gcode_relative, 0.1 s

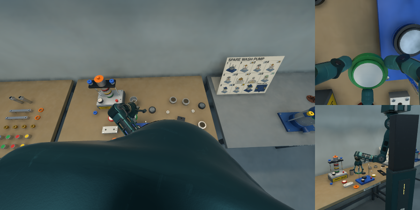R 327 267 86, 0 1 -100, -95 31 0, 53, tips 0 -34 153, 31 18 152, -31 18 152. Base. Camera 90 17 868, 43 13 -89, 29 -96 0

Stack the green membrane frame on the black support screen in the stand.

G91 G1 X-10.6 Y-16.8 Z8.3 A0.2 B0.2 C3.2 S38.5
